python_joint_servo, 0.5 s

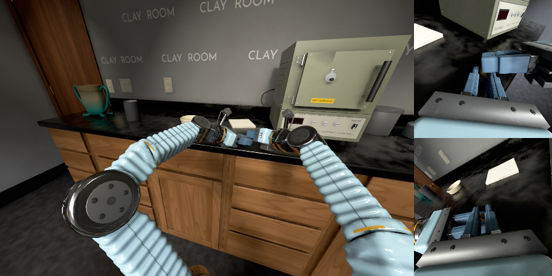R joints -59 58 -4 36 36 39 155, 427 456 949, 13 95 -28, 92 -22 -32, 15. L joints 3 -26 -26 105 32 43 112, 411 463 923, 93 -15 -34, -16 -99 0, 22. Torso joints 236. Camera 15 84 1173, 43 80 -42, 88 -48 0
right.servo_j([-1.031, 1.019, -0.076, 0.620, 0.625, 0.678, 2.709])
right.gripper.move(0.015)
left.servo_j([0.057, -0.459, -0.453, 1.832, 0.561, 0.744, 1.947])
left.gripper.move(0.022)
torso.move(0.236)

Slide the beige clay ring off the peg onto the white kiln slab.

right.servo_j([-1.032, 1.002, -0.080, 0.626, 0.622, 0.689, 2.716])
right.gripper.move(0.000)
left.servo_j([0.078, -0.465, -0.417, 1.823, 0.547, 0.750, 1.980])
left.gripper.move(0.020)
